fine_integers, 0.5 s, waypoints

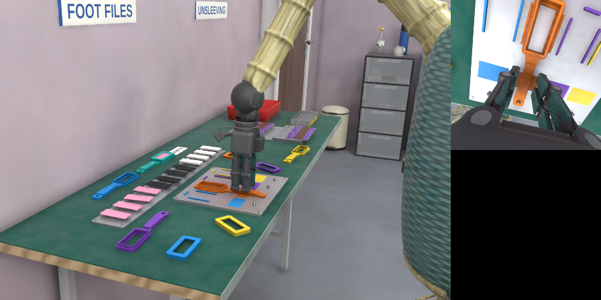R 614 -129 42, 1 1 -100, 11 -99 0, 34. Camera 108 985 503, 43 -85 -29, -89 -46 3
61415,-12944,4215,-31320,-1774,-156,3419

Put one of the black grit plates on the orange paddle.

70409,-11922,7794,-31314,-1786,-164,3716
